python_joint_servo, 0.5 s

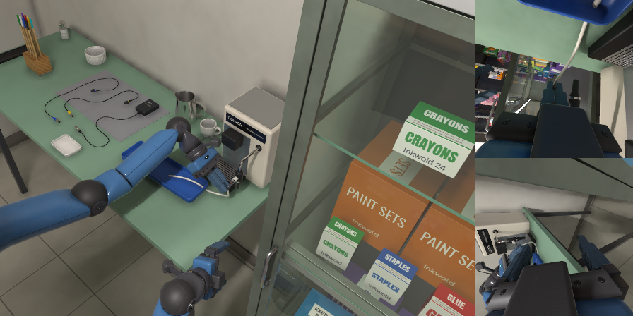R joints -9 7 136 1 -87 74, 563 -136 77, 82 14 -55, -48 -36 -80, 94. L joints -1 62 44 50 -94 107, 755 29 94, 10 -76 -64, 99 12 0, 6. Torso joints 460. Camera 107 -497 1047, 57 43 -70, 65 -76 7
right.servo_j([-0.158, 0.131, 2.370, 0.014, -1.518, 1.286])
right.gripper.move(0.094)
left.servo_j([-0.024, 1.083, 0.761, 0.869, -1.634, 1.868])
left.gripper.move(0.006)
torso.move(0.460)

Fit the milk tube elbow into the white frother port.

left.servo_j([-0.025, 1.042, 0.862, 0.857, -1.605, 1.945])
left.gripper.move(0.000)
